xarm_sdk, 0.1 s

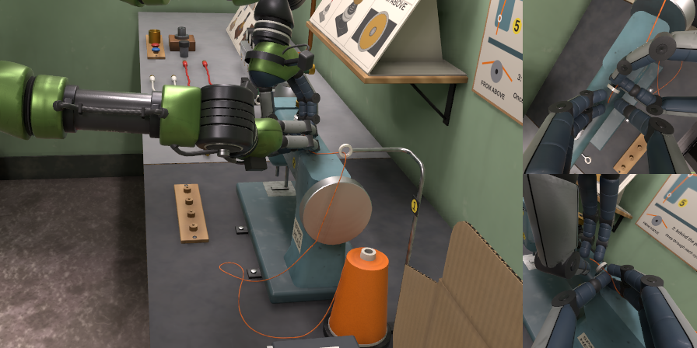R 664 -104 224, 84 47 -26, 53 -63 57, 0, tips 0 -7 145, 12 5 146, -12 3 146. L 659 -62 227, 37 -17 -92, -83 -49 -24, 10, tips 0 14 146, 12 -13 147, -12 -13 146. Base. Camera 413 -1010 618, 18 88 -44, 98 -17 5
right.set_servo_cartesian([664.2, -104.4, 223.9, 114.7, -50.9, 99.6])
right.set_gripper_position(0)
right.move_thumb(0.0, -7.0, 144.8)
right.move_index(11.5, 4.8, 146.1)
right.move_middle(-11.5, 3.3, 146.3)
left.set_servo_cartesian([658.6, -62.1, 227.4, -165.1, -18.7, -64.3])
left.set_gripper_position(65)
left.move_thumb(0.0, 14.0, 145.7)
left.move_index(11.5, -12.6, 146.9)
left.move_middle(-11.5, -12.9, 146.5)
base.move(0.0, 0.0, 0.0)

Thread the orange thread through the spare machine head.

right.set_servo_cartesian([664.4, -104.4, 223.9, 114.7, -50.9, 99.6])
right.set_gripper_position(3)
right.move_thumb(0.0, -6.1, 144.1)
right.move_index(11.5, 3.8, 145.5)
right.move_middle(-11.5, 1.8, 145.7)
left.set_servo_cartesian([660.1, -61.9, 228.4, -165.1, -18.7, -64.3])
left.set_gripper_position(0)
left.move_thumb(0.0, 9.0, 145.7)
left.move_index(11.5, -6.6, 146.9)
left.move_middle(-11.5, -7.9, 146.5)
base.move(-0.1, -0.1, 0.0)
